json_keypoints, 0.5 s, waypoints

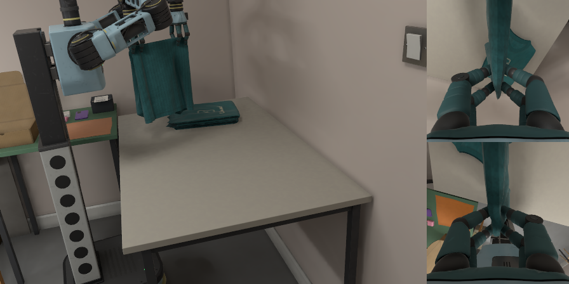R 289 106 401, 0 0 -100, 15 -99 0, 3, tips 19 -11 129, 19 8 129, -19 8 129, -19 -10 129. L 495 140 401, 0 0 -100, -16 99 0, 3, tips 18 10 129, 19 -9 128, -19 -9 129, -19 10 129. Base. Camera -5 -1591 643, 31 87 -38, 93 -36 -9
{"right": {"points": [288.8, 106.4, 520.7, 286.8, 117.4, 400.7, 290.4, 95.0, 400.7], "thumb": [18.9, -11.0, 129.0], "index": [18.6, 7.8, 128.7], "middle": [-18.6, 8.4, 129.1], "ring": [-18.6, -9.8, 129.2]}, "left": {"points": [495.5, 140.2, 521.2, 493.6, 151.4, 401.2, 497.3, 128.8, 401.3], "thumb": [18.2, 10.4, 128.7], "index": [18.6, -8.7, 128.2], "middle": [-18.6, -9.4, 128.7], "ring": [-18.6, 10.2, 128.9]}, "base": [0.0, 0.0, 0.000]}

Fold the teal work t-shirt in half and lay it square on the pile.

{"right": {"points": [288.9, 107.2, 521.2, 286.9, 116.7, 401.2, 290.3, 97.0, 401.3], "thumb": [18.9, 14.7, 113.3], "index": [18.6, -28.6, 99.9], "middle": [-18.6, -28.3, 100.2], "ring": [-18.6, 27.6, 100.3]}, "left": {"points": [494.1, 144.8, 521.5, 492.1, 154.4, 401.5, 495.6, 134.7, 401.6], "thumb": [18.7, -14.5, 112.9], "index": [18.6, 26.9, 100.4], "middle": [-18.6, 27.1, 100.8], "ring": [-18.6, -26.7, 100.0]}}
